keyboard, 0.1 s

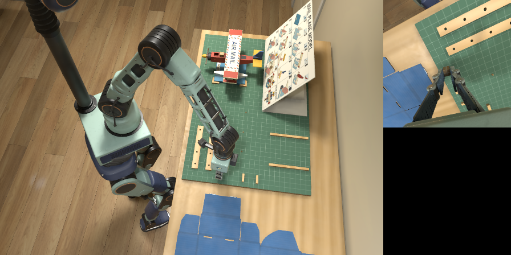R 95 1259 526, 0 100 1, 30 -1 96, 18. Base. Camera 2176, -1 87 50, 100 1 0

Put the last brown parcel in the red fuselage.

> a2 r7 w12 x6
